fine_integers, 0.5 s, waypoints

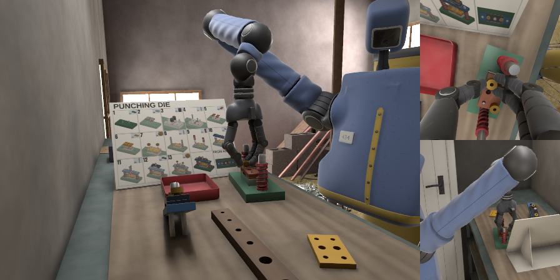R 565 -67 92, -1 0 -100, -100 5 1, 11, tips 0 -17 176, 15 17 178, -15 16 177. Camera 1019 637 281, -43 -89 -15, -90 44 -3
56493,-6684,9185,21614,-22789,-106,1115,0,-1733,17599,1517,1701,17767,-1517,1562,17739

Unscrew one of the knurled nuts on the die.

56507,-6786,9419,16579,-26723,-35,2532,0,-2379,17610,1517,2371,17790,-1517,2375,17770
